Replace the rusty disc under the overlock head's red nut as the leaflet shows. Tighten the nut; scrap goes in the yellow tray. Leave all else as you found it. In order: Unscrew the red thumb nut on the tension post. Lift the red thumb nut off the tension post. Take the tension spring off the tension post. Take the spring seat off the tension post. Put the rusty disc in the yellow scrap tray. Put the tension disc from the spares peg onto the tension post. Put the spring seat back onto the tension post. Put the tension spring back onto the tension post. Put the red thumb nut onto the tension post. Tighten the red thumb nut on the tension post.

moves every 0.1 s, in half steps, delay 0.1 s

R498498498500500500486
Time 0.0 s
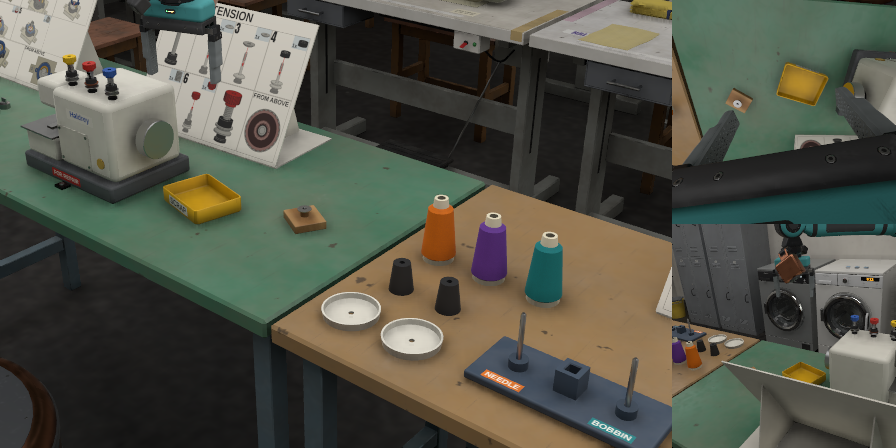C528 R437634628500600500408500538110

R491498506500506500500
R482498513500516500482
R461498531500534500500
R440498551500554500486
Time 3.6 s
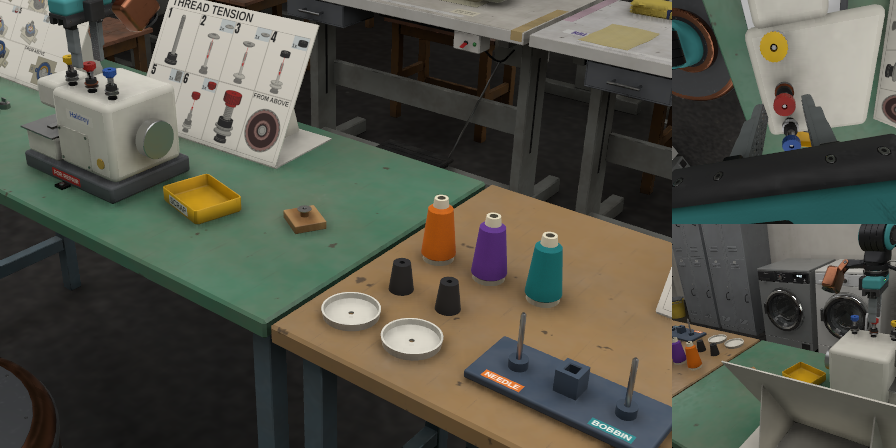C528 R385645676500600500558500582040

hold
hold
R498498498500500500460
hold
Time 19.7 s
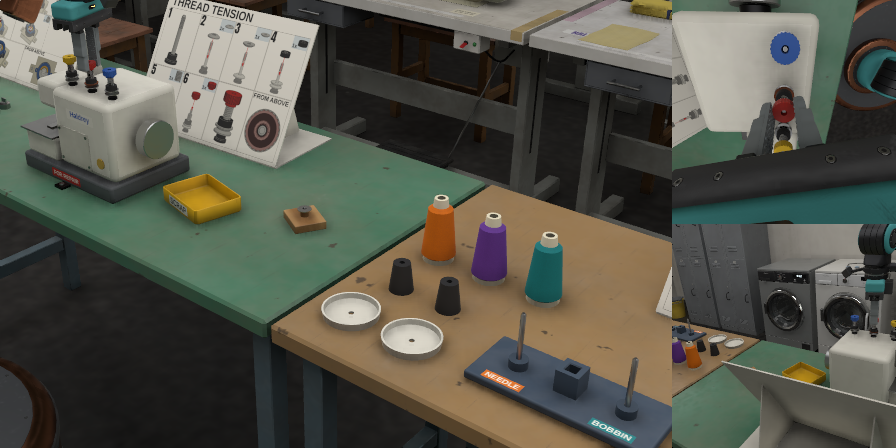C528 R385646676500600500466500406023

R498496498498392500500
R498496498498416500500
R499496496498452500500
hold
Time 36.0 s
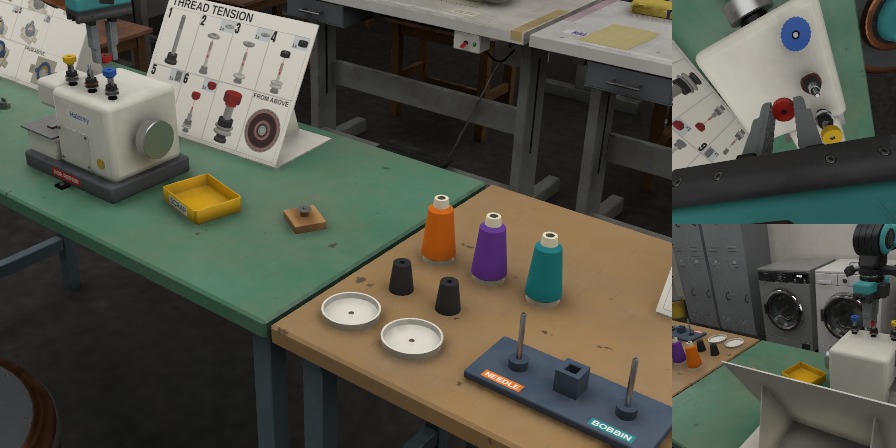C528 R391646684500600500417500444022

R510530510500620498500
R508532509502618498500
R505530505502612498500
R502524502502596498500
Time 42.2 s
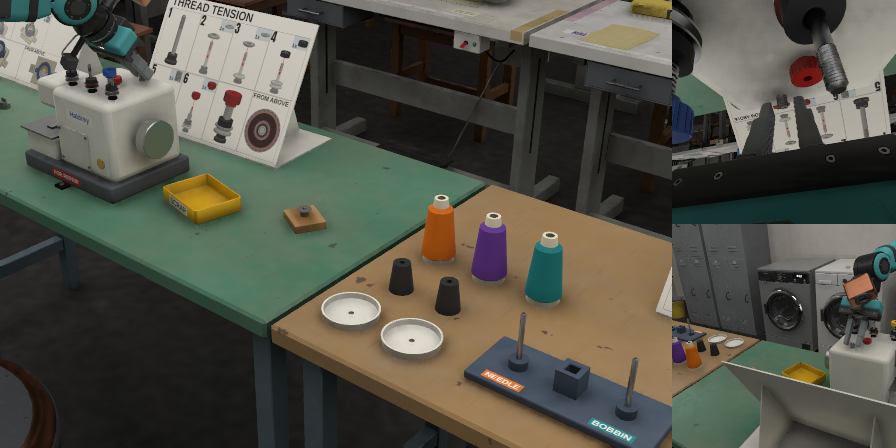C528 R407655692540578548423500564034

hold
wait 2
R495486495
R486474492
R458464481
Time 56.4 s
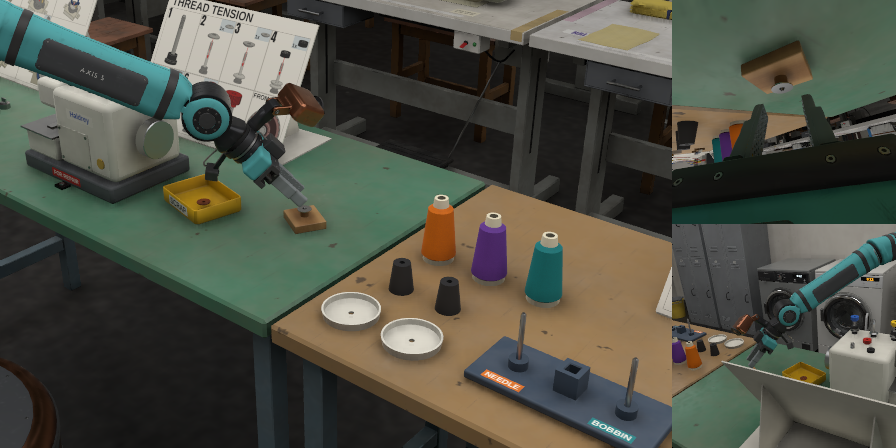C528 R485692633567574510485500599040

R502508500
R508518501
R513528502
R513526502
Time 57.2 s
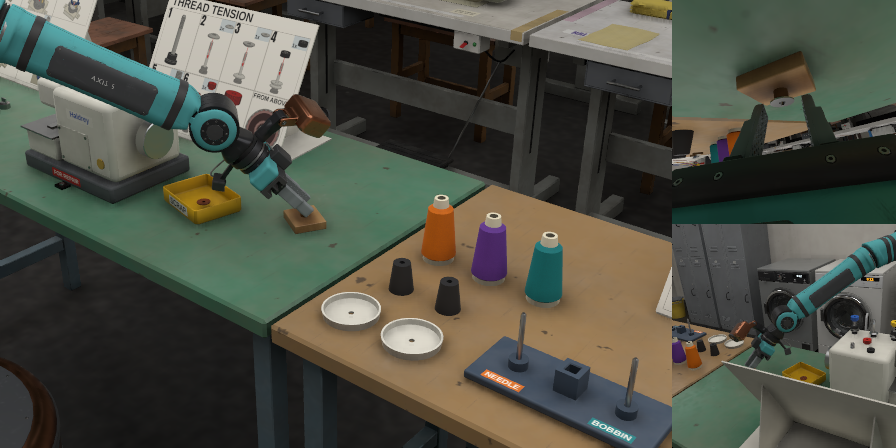C528 R488697634567574510485500599040

hold
hold
hold
hold
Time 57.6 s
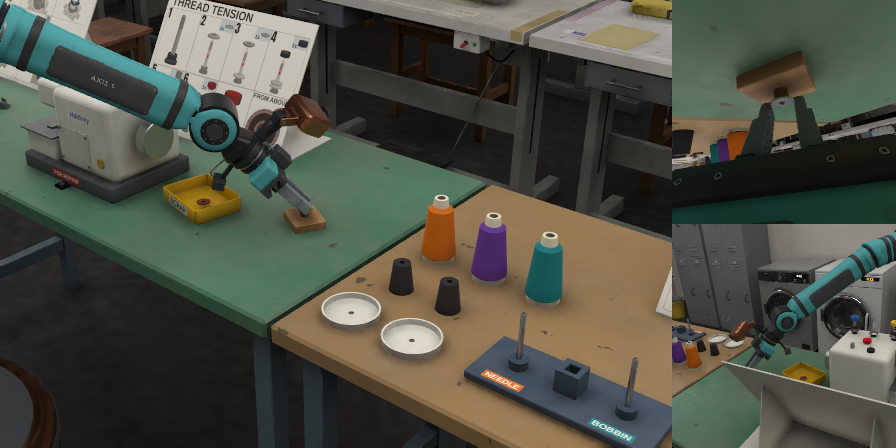C528 R488697634567574510485500599024

hold
R498484500
R494470501500498500500
R477450510500494500500
R457436522500488500500
R431424538500484500500
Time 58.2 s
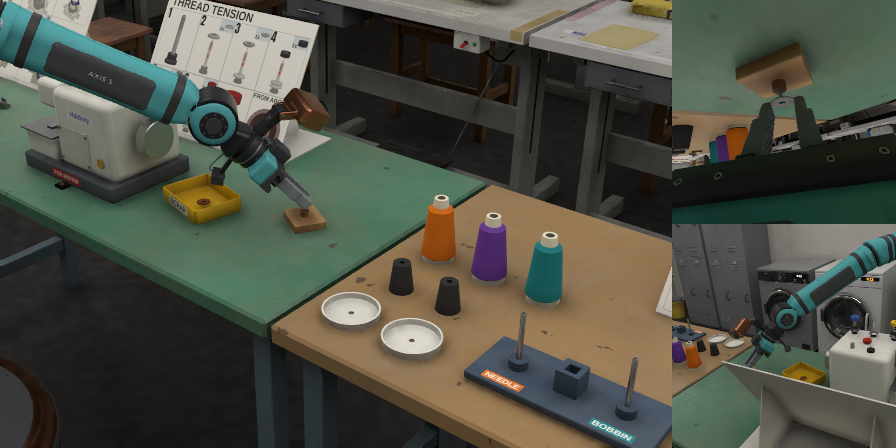C528 R488694634567574510485500599024

R415416549500480500500
R406416555502478500500
R404418557502478500500
R403420559502478502500
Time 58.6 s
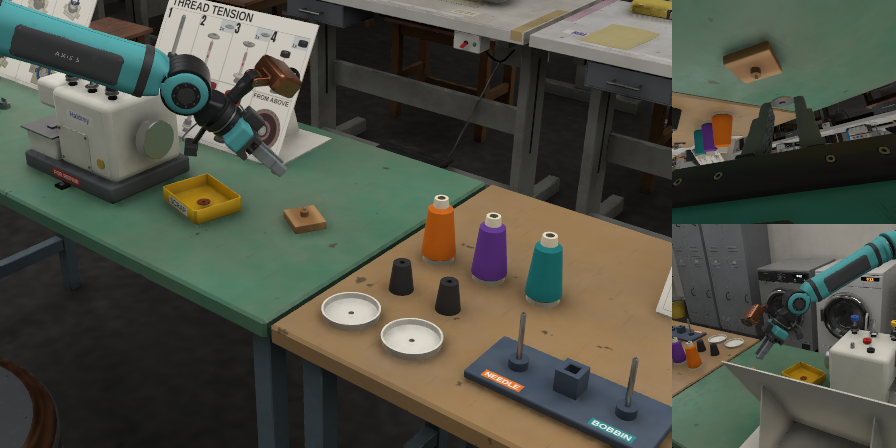C528 R476681641566574516475501597024

R401422564500478502500
R401424564500476502500
R400426566500476500500
R398428566502476500500
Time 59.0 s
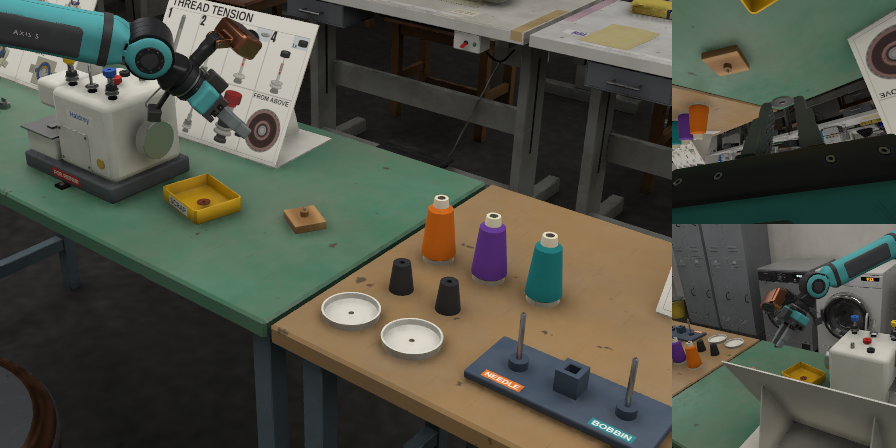C528 R457666653562574526461501592024

R396430567502478500500
R394434565502478502500
R394438565500476502500
R389442564500476502500
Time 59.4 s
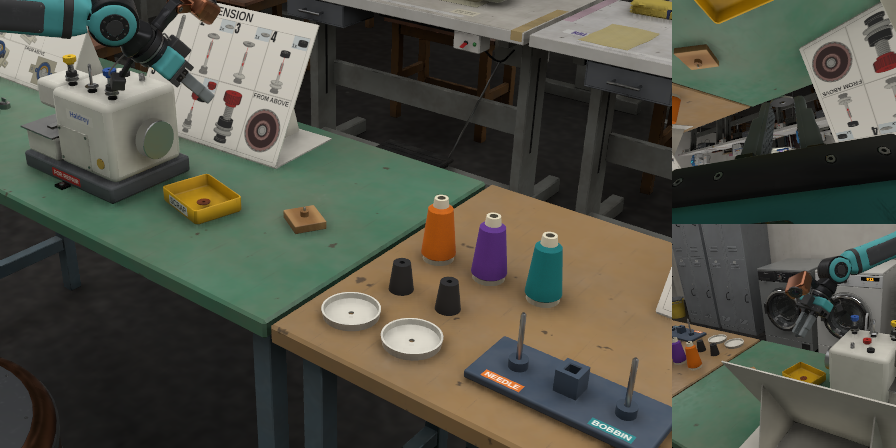C528 R439654665558574534449501586024

R387444562500476502500
R382450555502478502500
R377456550502478502500
R370464537502476500500
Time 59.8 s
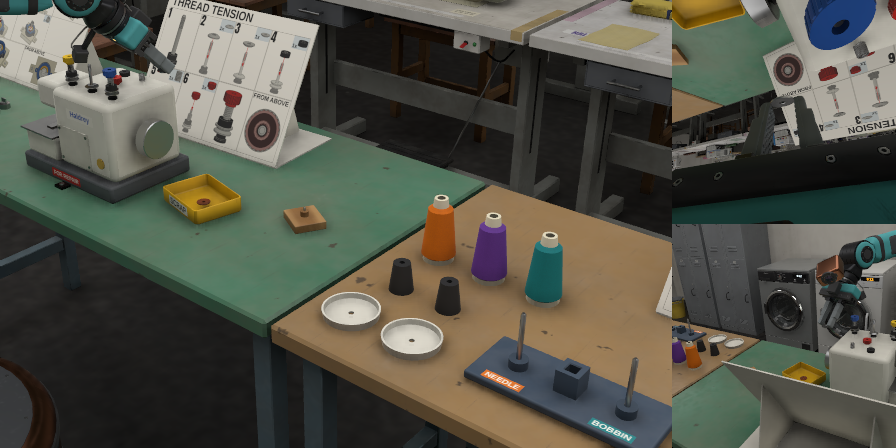C528 R419644676553574542437501578024

R368472523500476500500
R377484503500478502500
R392494488500482502500
R422506483500486502500
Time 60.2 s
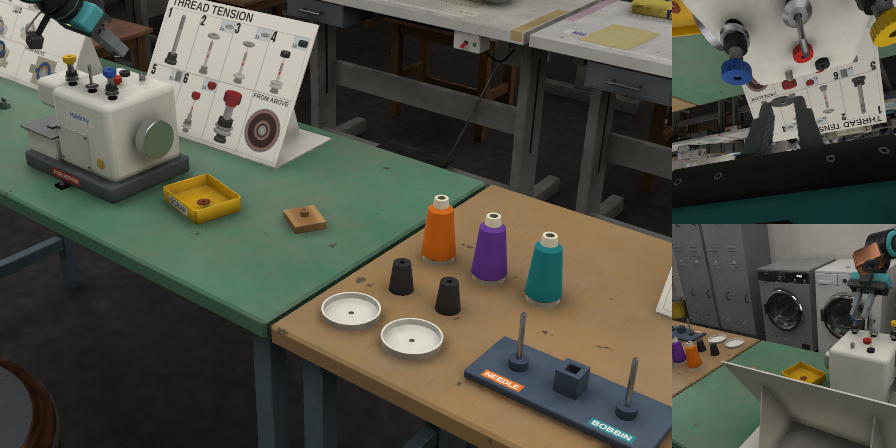C528 R397639680547574549427501569024

R453512486
R480512491500496502500
hold
hold
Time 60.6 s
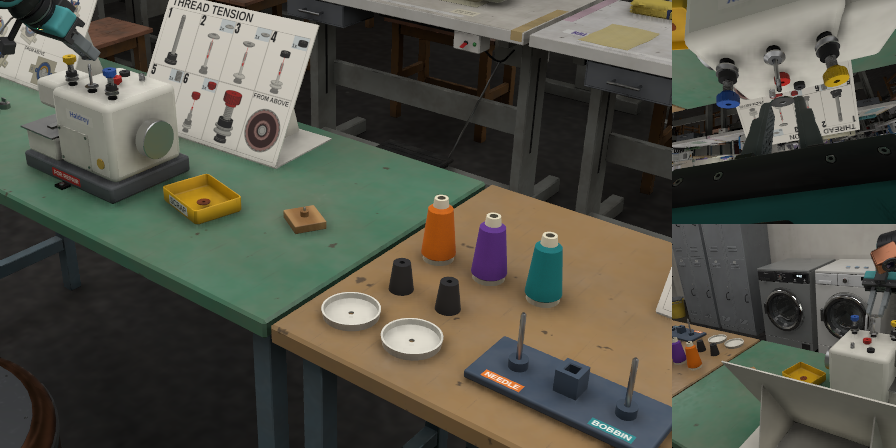C528 R386641678543574552423500564024

hold
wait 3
R502500498
hold
hold
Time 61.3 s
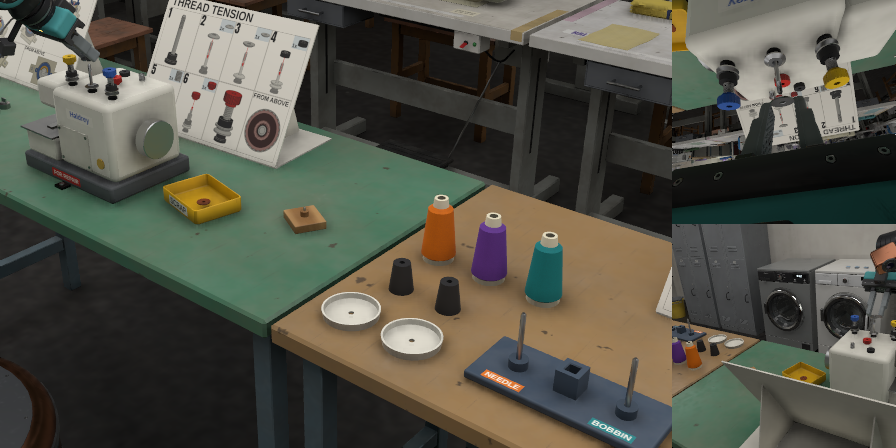C528 R386641678543574552423500564024

hold
R500504498
R500512498
R500520498
R498526498
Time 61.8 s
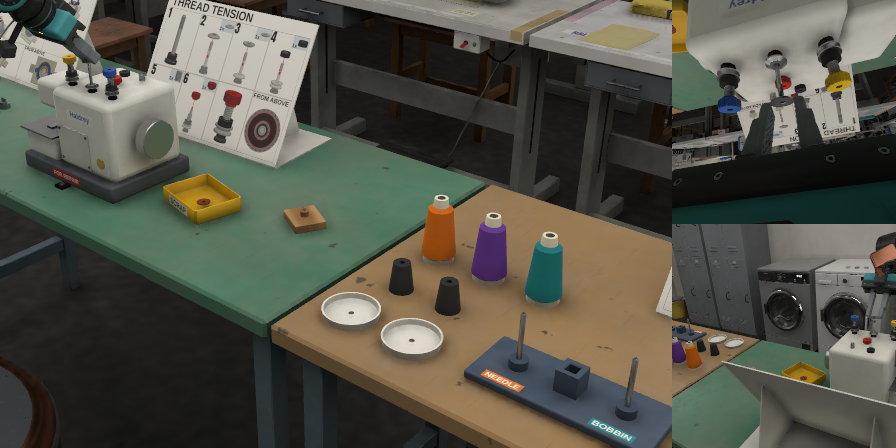C528 R386642678543574552423500564024

R500538498
R500546500
R500544500
R500530498
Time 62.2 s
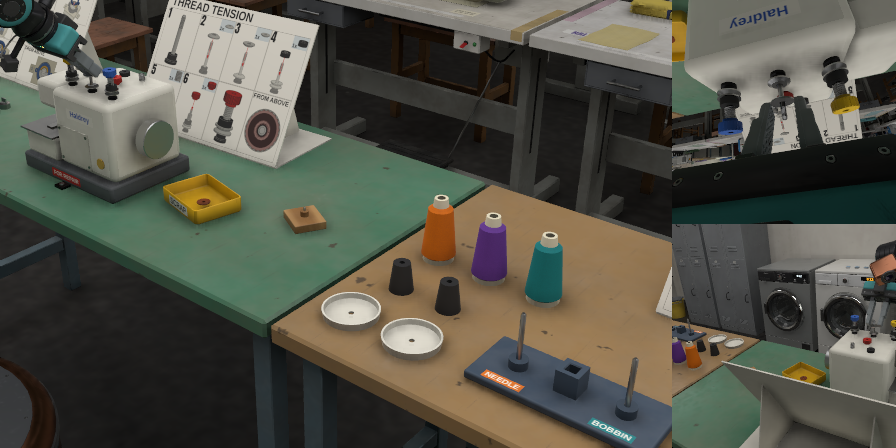C528 R386649678543574552423500564024

R500516498
hold
hold
hold
R500498498500500500516
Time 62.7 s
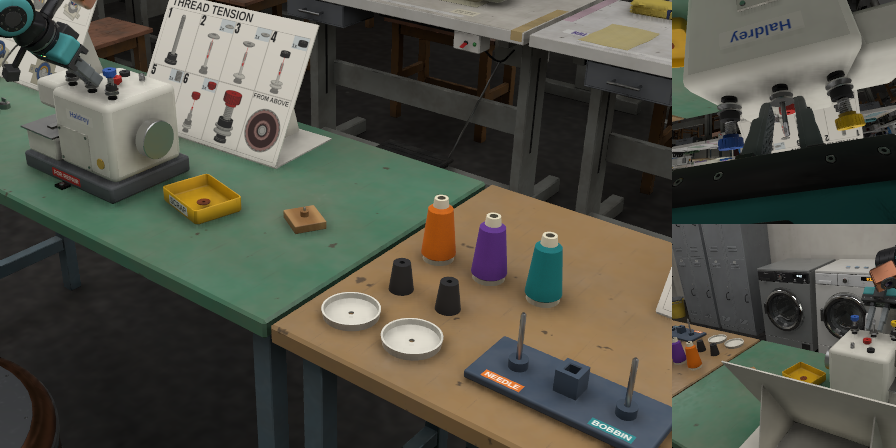C528 R386653678543574552423500564024

hold
hold
hold
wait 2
R503492504
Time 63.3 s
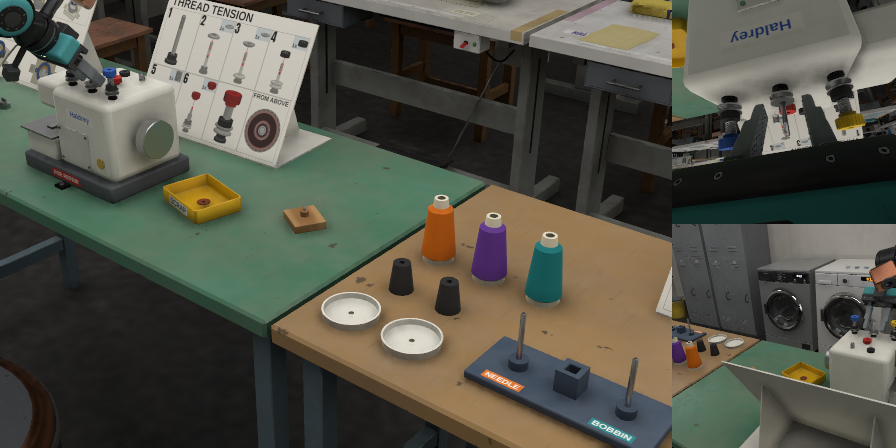C528 R386652678543574552423500564040

R508484509
R523482527
R538486544498500502500
R552490568496500503500
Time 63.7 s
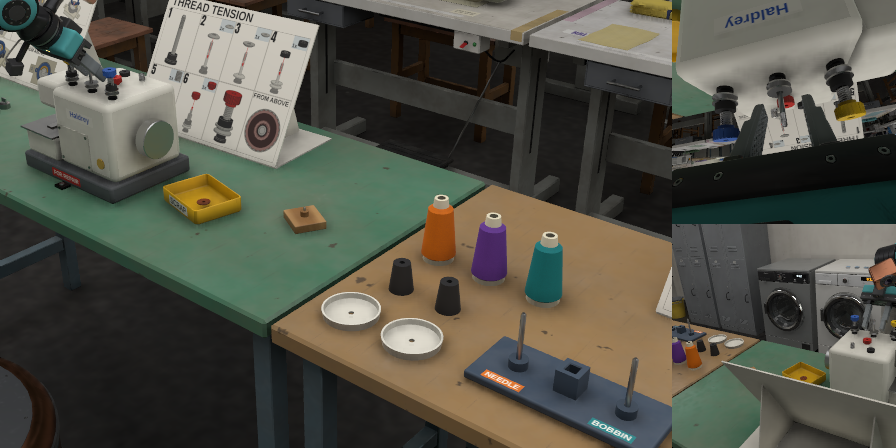C528 R388650680543574552423500564040

R557490584496498503500
R541490586496500503500
R521492577496500503500
R505500552498500502500
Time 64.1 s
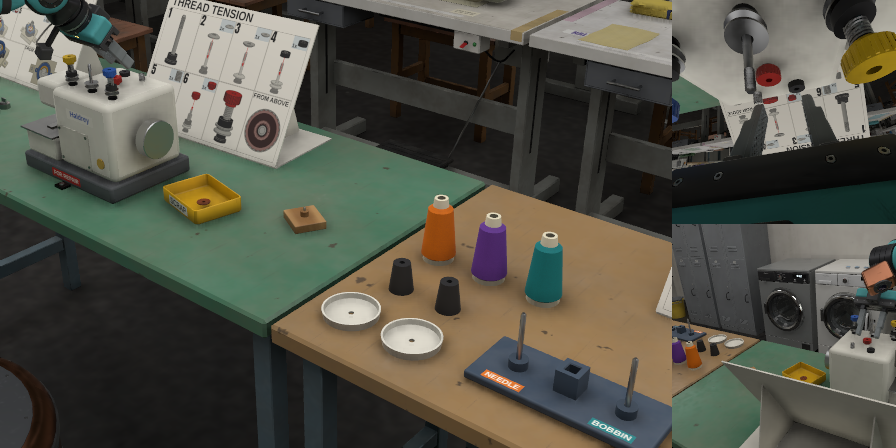C528 R397649695541576550423500564040

R499508529
R498510511
hold
hold
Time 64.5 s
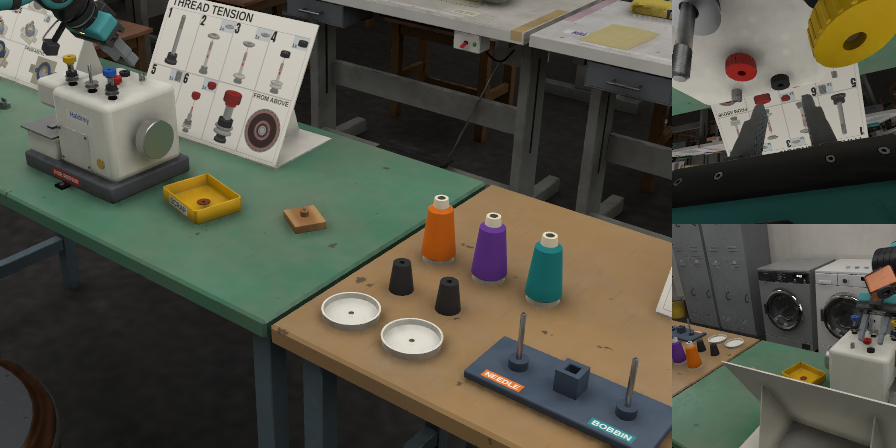C528 R397650700541577549423500564040

hold
R498508498
R497520496
R497528496
R498526498
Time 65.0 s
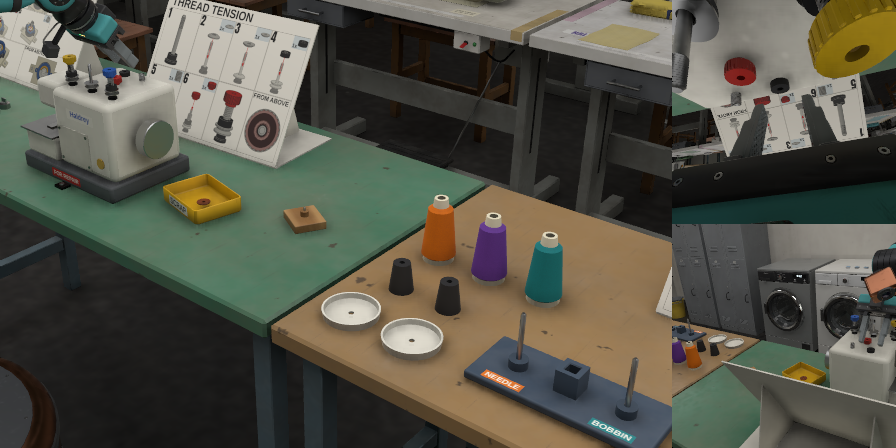C528 R397651701541577549423500563040

R498518498
hold
hold
R500496498500500500460
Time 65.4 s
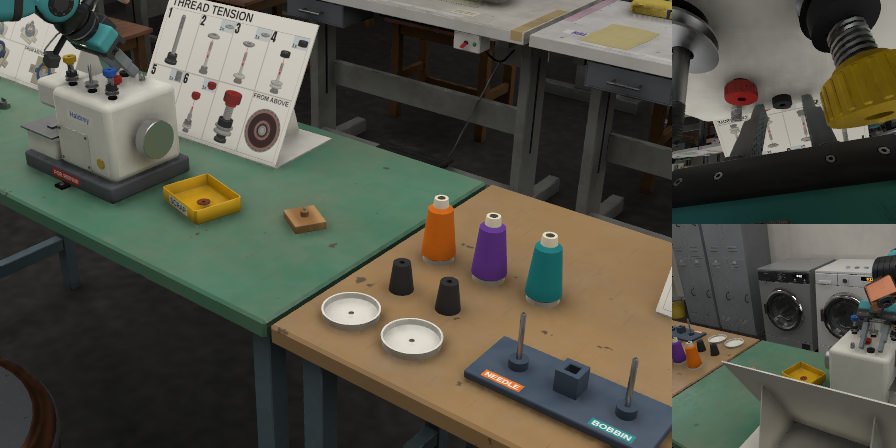C528 R397656700541577549423500563040

hold
hold
hold
hold
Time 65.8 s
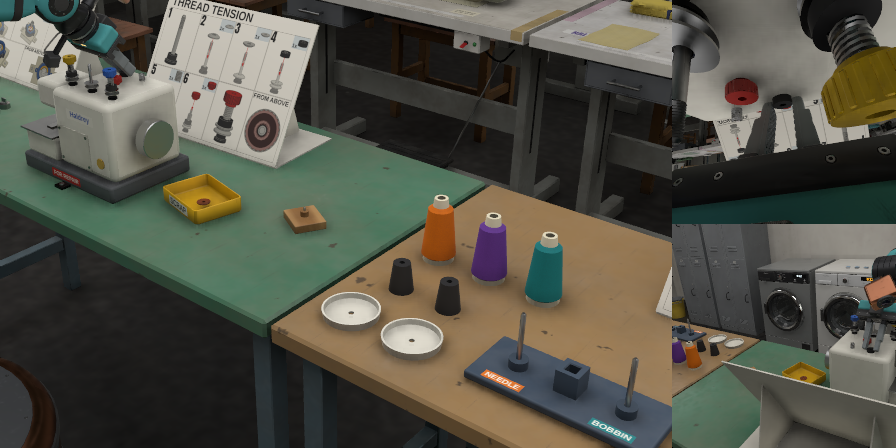C528 R397656700541577549423500563020

hold
R499484496
R498468490
R500448476
R497436458
R481436434
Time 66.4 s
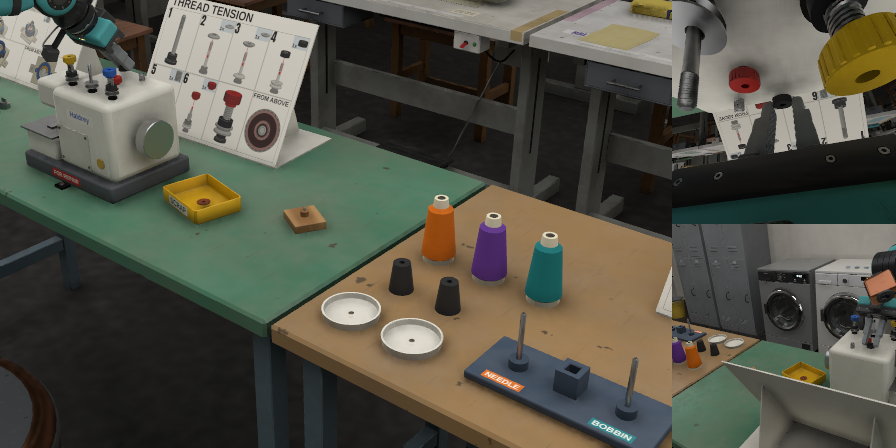C528 R397652699540577549423500563020

R460448420
R447460414
R445470418
R459486438
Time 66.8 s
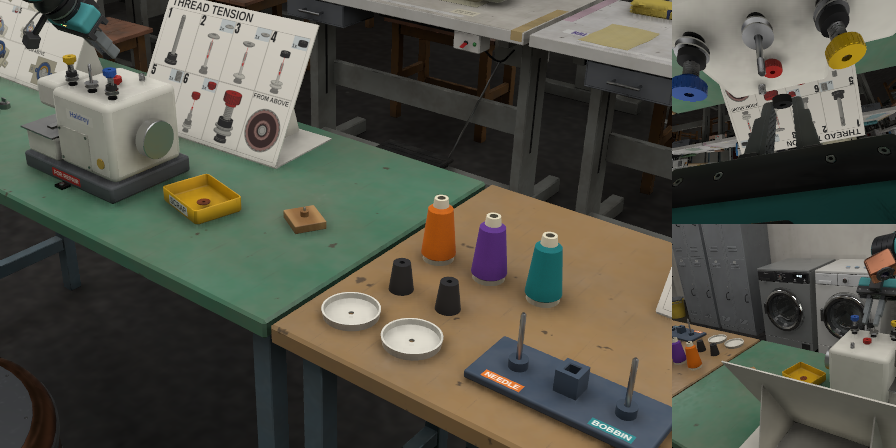C528 R392642686541577550423500563020

R475498460
R489504482
hold
hold
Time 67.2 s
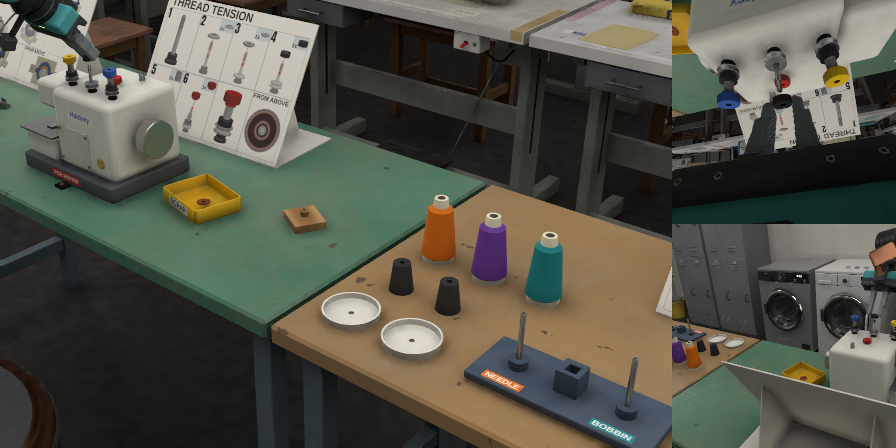C528 R386640678541577550423500563020

hold
R500504500
R500510498
R500518498
R500522498
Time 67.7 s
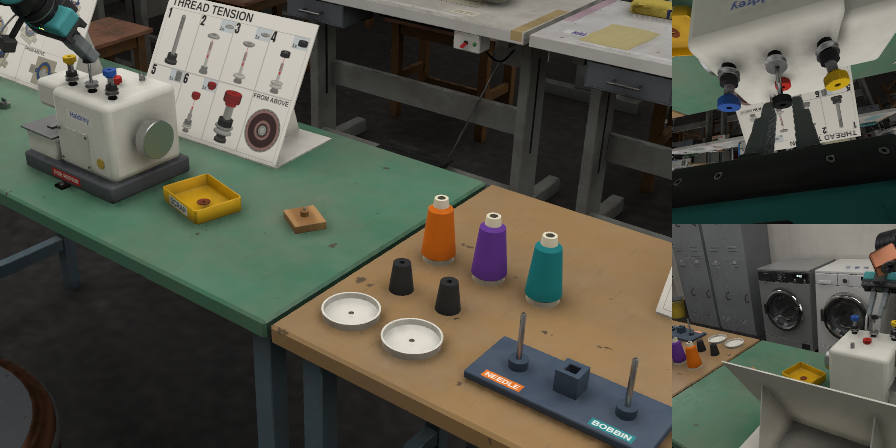C528 R386642678541577549423500563020

R500532498
R500542498
R500540498
R500528498
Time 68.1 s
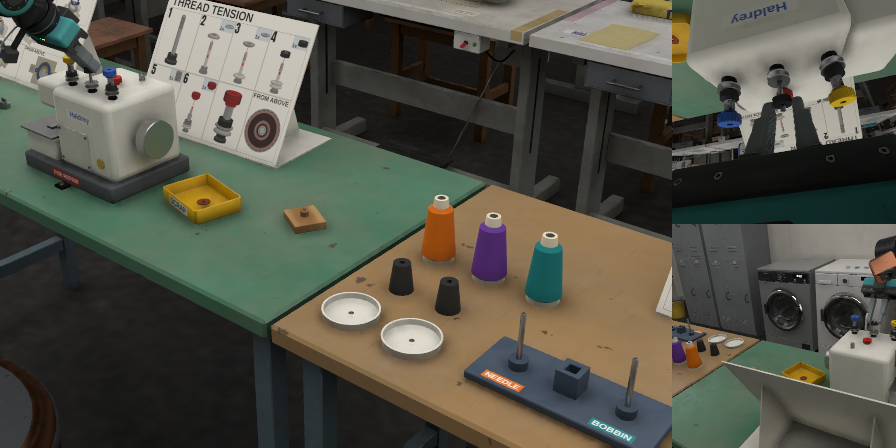C528 R386647678541577549423500563020

R500514498
hold
hold
hold
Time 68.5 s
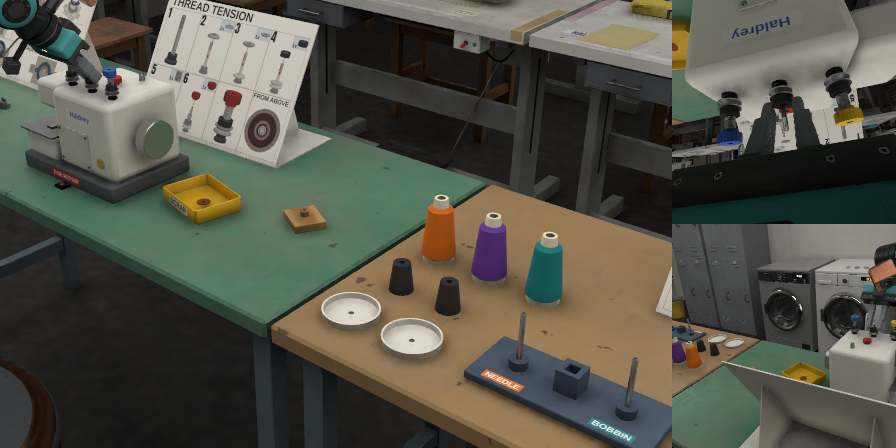C528 R386651678541577549423500563020

R500498498500500500520
hold
hold
hold
hold
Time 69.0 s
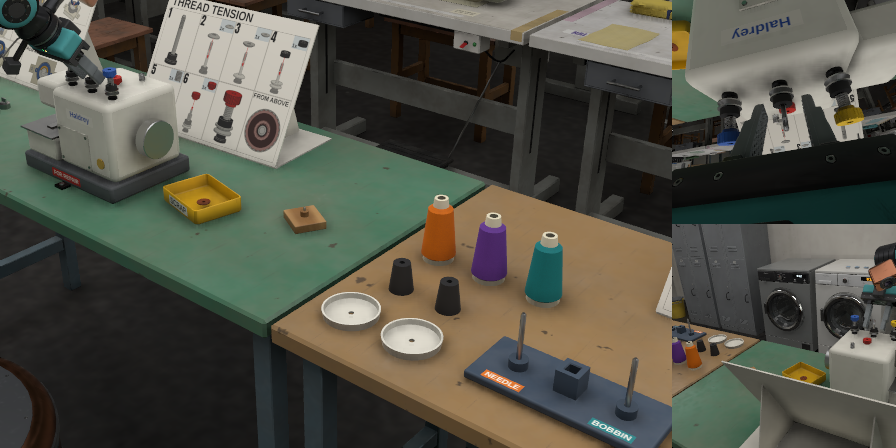C528 R386651678541577549423500563040

hold
R502490502
R508484509
R522482525
R542486542
R566492556
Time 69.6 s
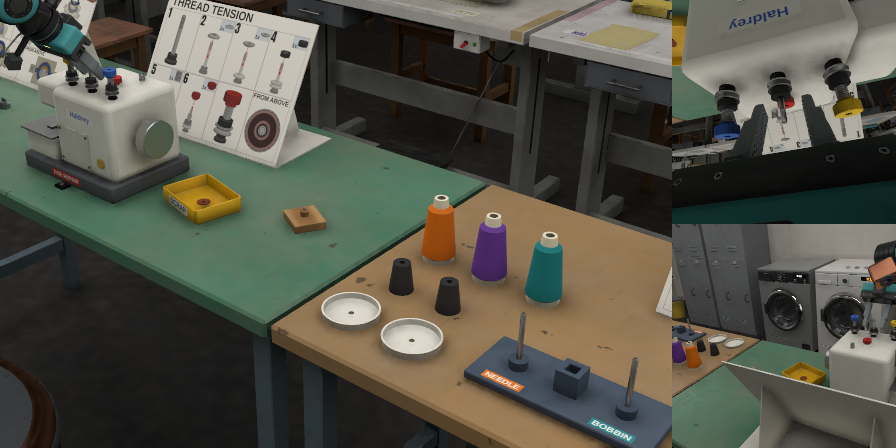C528 R387649679541577549423500563040

R583492559
R586494550
R573494536
R548500520
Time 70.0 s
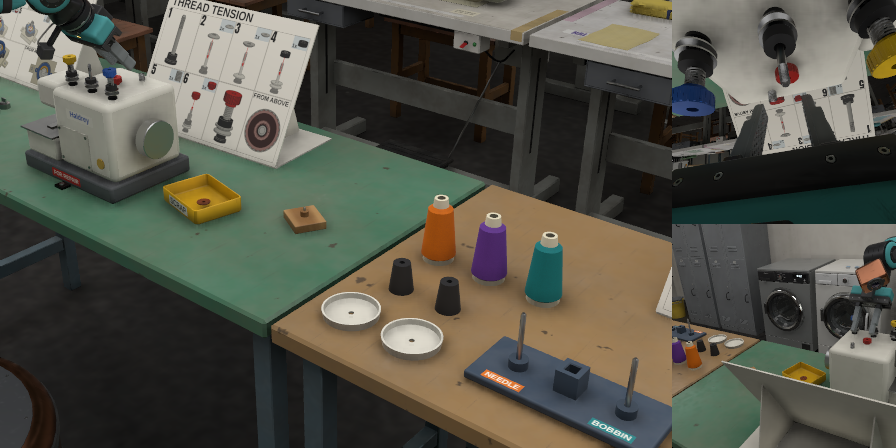C528 R398648688540577549423500563040

R526508508
R509508503
R502504500
hold
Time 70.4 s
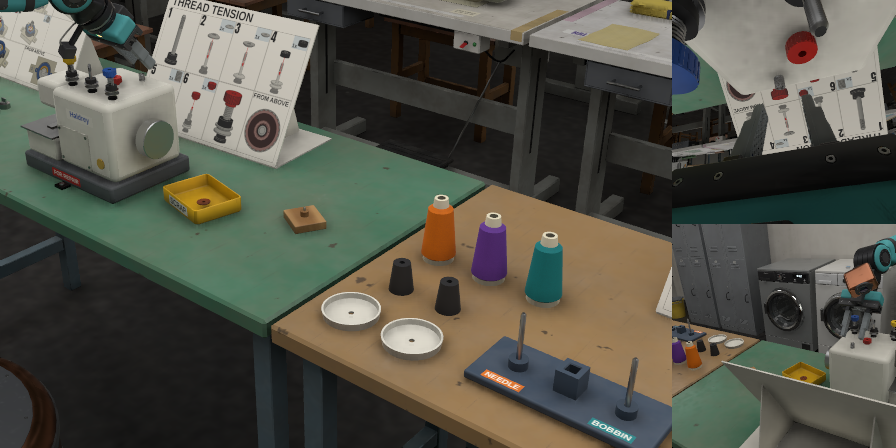C528 R407649692540577549423500563040

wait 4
R498496498
hold
hold
R498510498
R498520498
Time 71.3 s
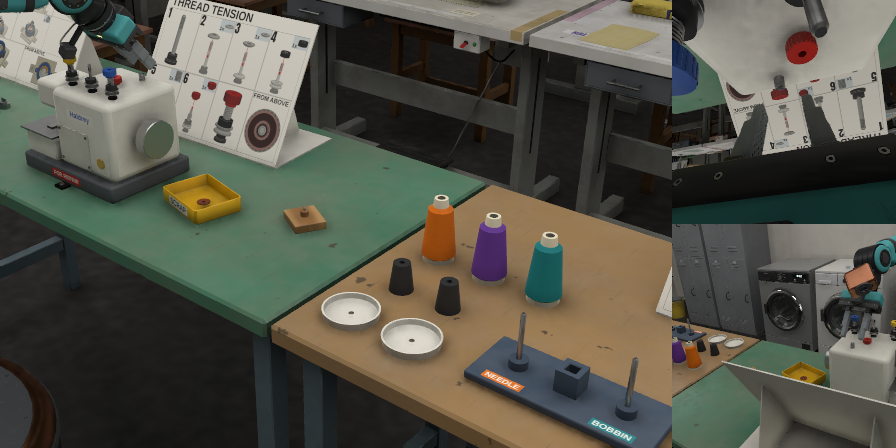C528 R407649692541577549423500563040

R498528498
R498526498
R498518498
R498508498
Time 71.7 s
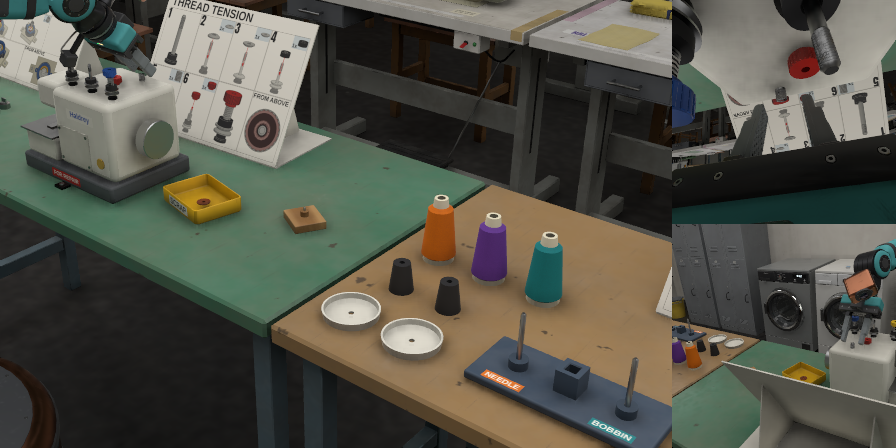C528 R407654692541577549423500563040

hold
R498498498500500500460
hold
hold
hold
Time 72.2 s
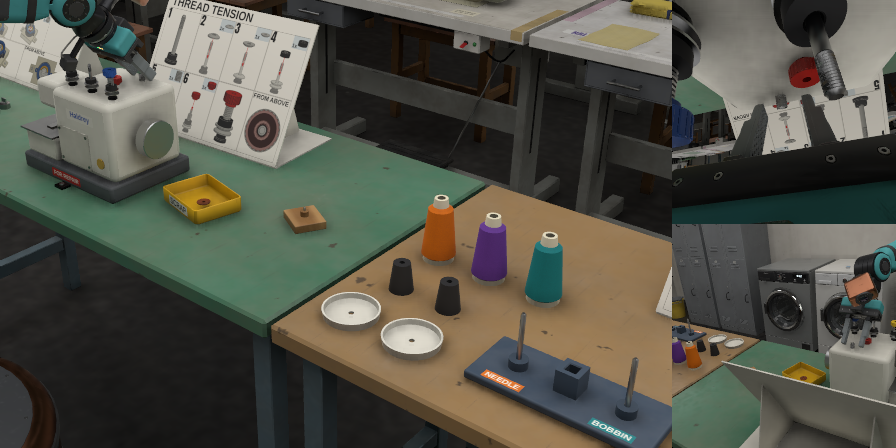C528 R407655692540577549423500563040

hold
hold
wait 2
R497484496
R493470495
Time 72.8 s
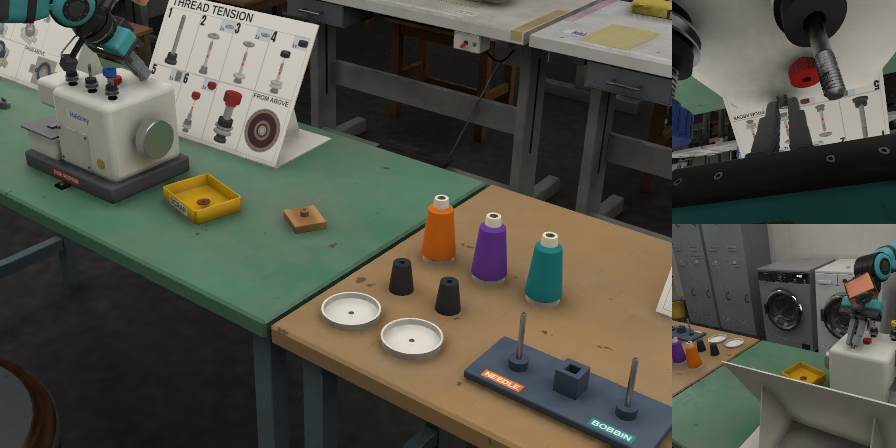C528 R407655692540577549423500563011

R479446485
R461434472
R440434458
R424446446
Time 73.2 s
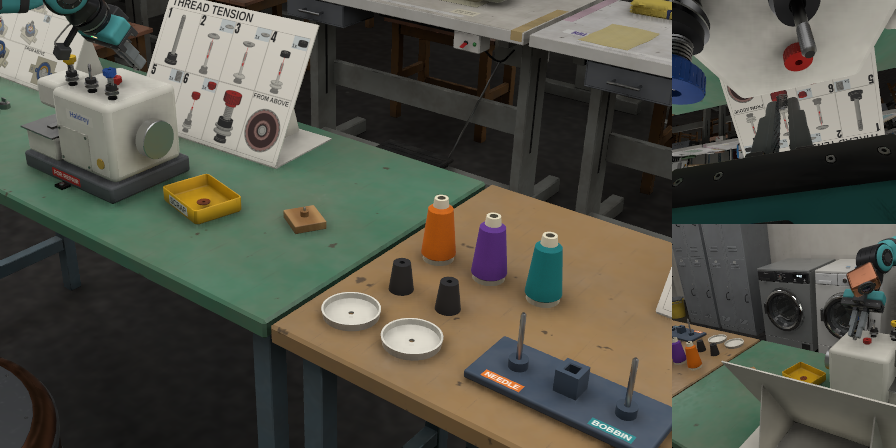C528 R404648690540577549423500563011

R419462443
R422472447
R443486461
R463498476
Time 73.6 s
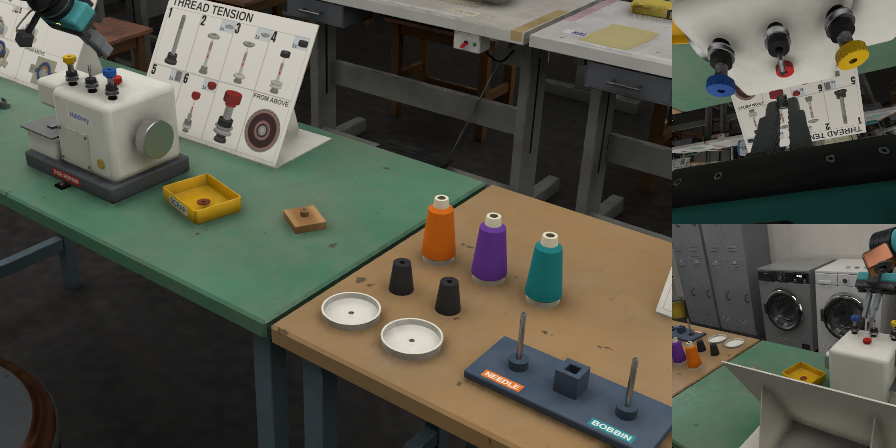C528 R391640681541577549423500563011

R484504489
hold
hold
hold
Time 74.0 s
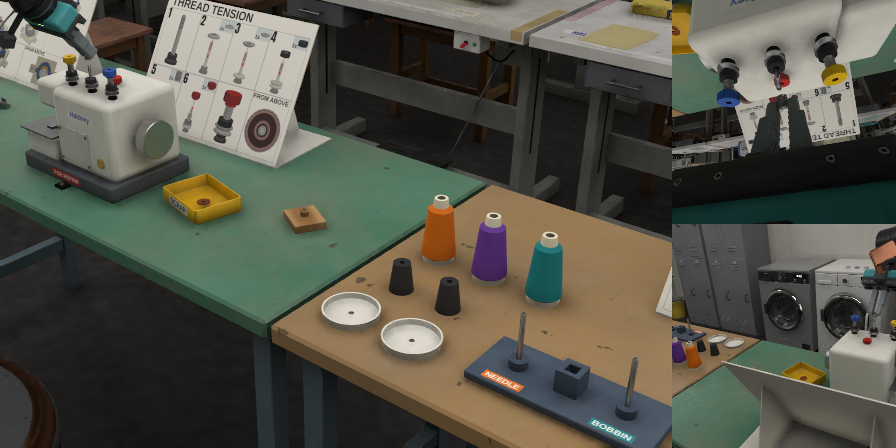C528 R386640678541577549423500563011

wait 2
R502504498
R502510498
R502516498
R500518498
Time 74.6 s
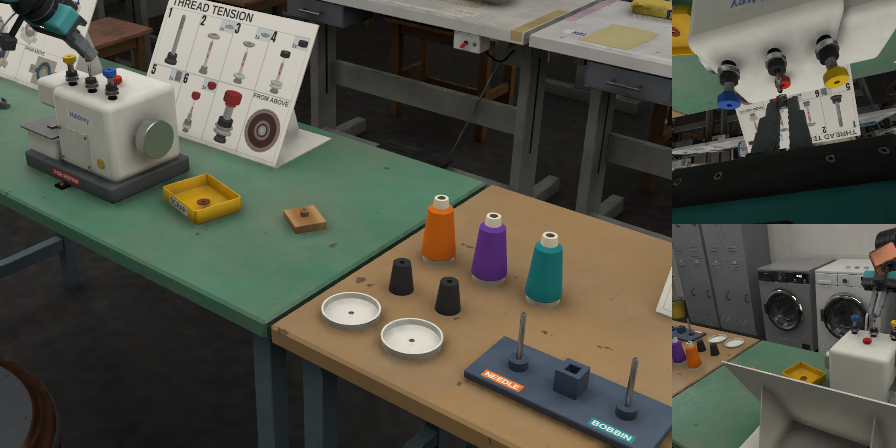C528 R386641678540577549423500563011

R500526498
R500532498
R500532498
R500524498
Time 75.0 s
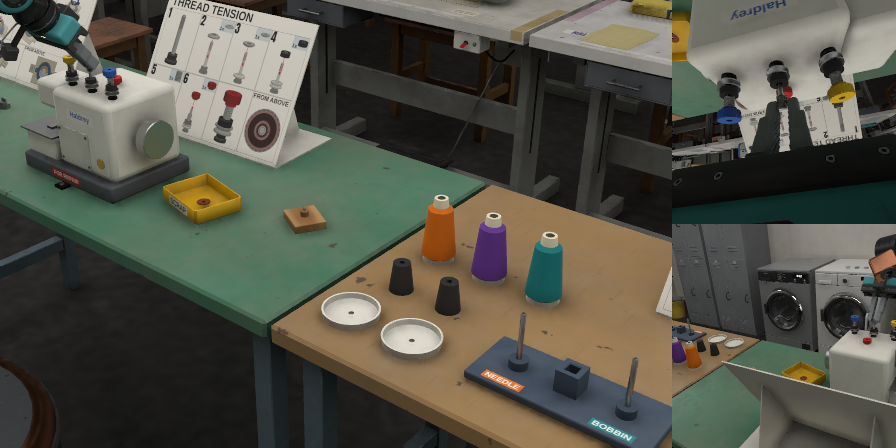C528 R386646678540577549423500563011

hold
hold
hold
R500498498500500500529
hold
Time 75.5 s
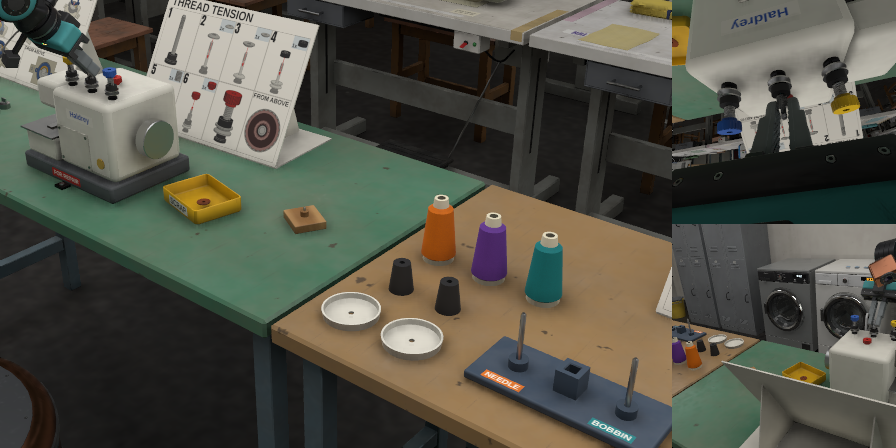C528 R386648678541577549423500563011

hold
hold
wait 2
R500494498498500502500
R500488500495500505500
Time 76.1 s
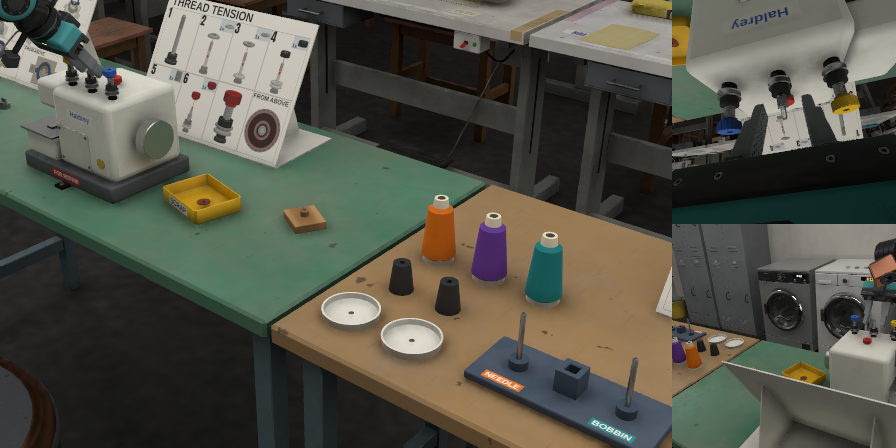C528 R386648678541577549423500563040

R505486505488500510500
R510490510478500516500
R517498517472500523500
R520502521468500528500
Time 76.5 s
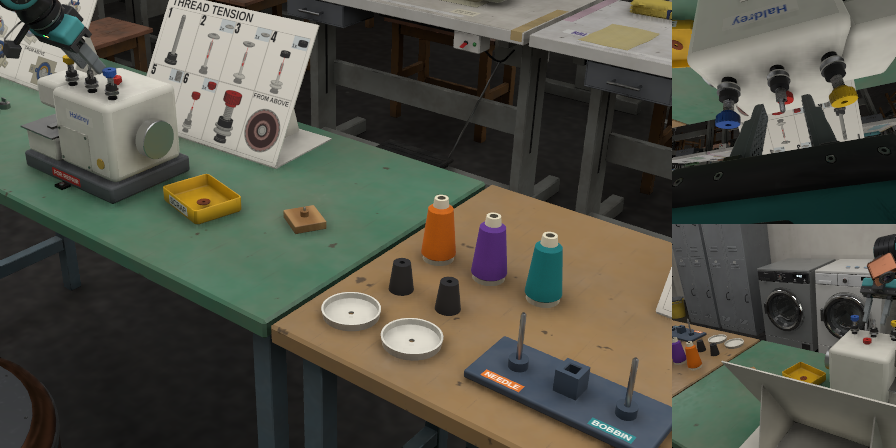C528 R386647678538581546423500564040

R522504523466500528500
R520504523466500528500
R520502521464500528500
R518504519466500528500
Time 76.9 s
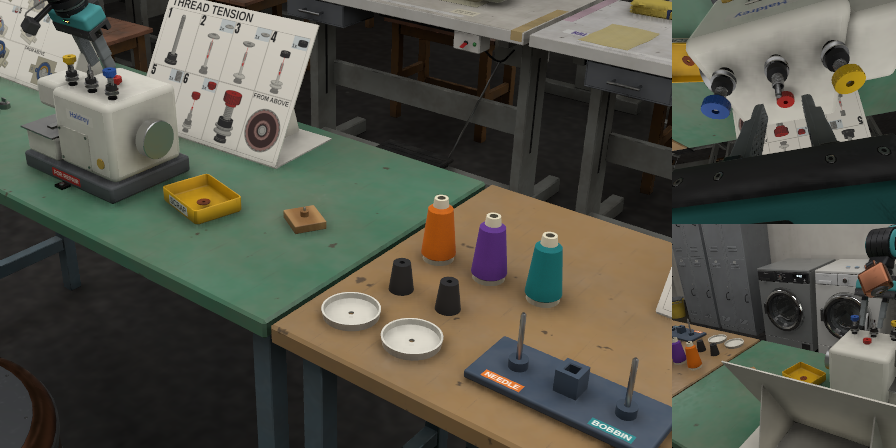C528 R390647683522594526423500563040

R515506518468500528500
R513510514472500525500
R508512509479500518500
R503512504486500511500
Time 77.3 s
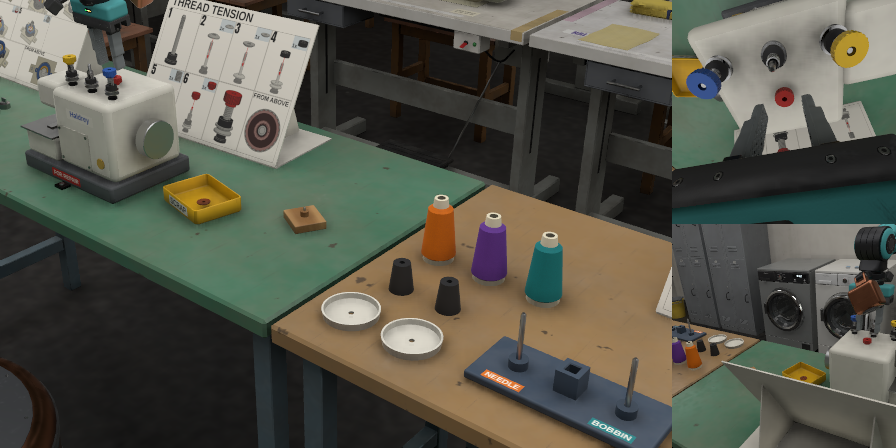C528 R394649686505600506423500563040

R498506498
R498502498498500502500
hold
hold
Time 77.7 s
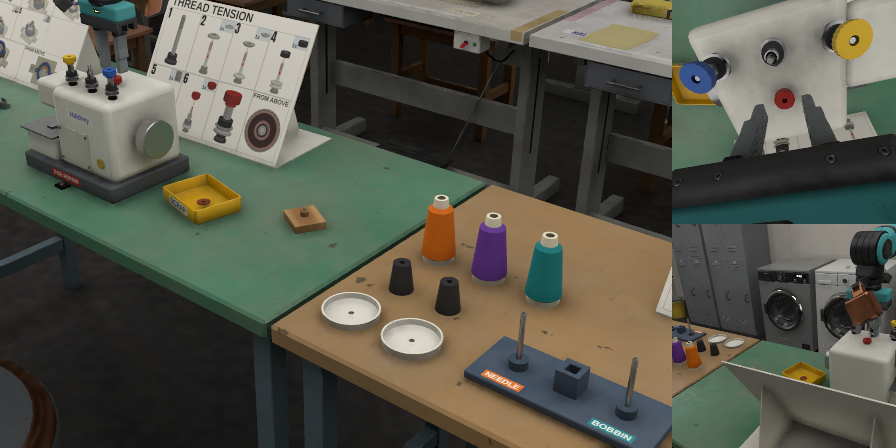C528 R394651687500600500423500563040

hold
R498504498
R498510498
R498520498
